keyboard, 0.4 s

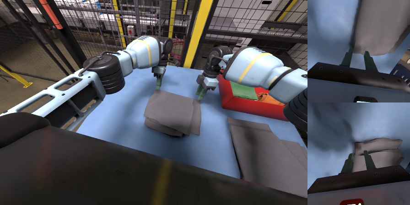R 251 438 361, -10 97 -21, -1 -21 -98, 31. L 30 434 430, -6 95 -32, -24 -32 -92, 34. Base. Head 14 54. Camera 504, 0 81 58, 100 0 0

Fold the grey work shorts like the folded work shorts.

R> a5 r5 s10 i6 q14 j2 L> a2 r7 w1 i1 l2 z3
